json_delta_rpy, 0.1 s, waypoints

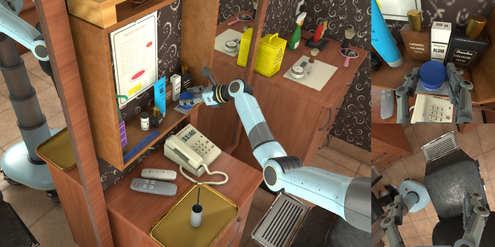R 513 -248 135, 9 23 -97, 42 -89 -17, 104. L 717 546 293, 53 69 -49, 79 -61 -1, 52. Camera -268 721 1067, 73 -13 -67, -14 -99 4

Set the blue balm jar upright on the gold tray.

{"right": {"position": {"x": 0.0, "y": 0.0, "z": 0.6}}, "left": {"position": {"x": -0.8, "y": -1.5, "z": 2.9}, "rotation": {"roll": 0.0, "pitch": 0.0, "yaw": -0.1}, "grip": 0.46}}
